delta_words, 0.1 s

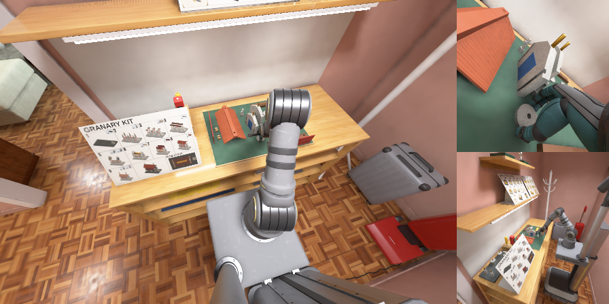R 184 693 534, 1 100 0, 19 0 98, 41, tips 13 10 104, 18 64 105, 3 64 105. Base. Head -15 58. Camera 715, 0 85 53, 100 0 0

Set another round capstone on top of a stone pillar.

R right 0 close 16t501514498i499494499m500495499 B500500500
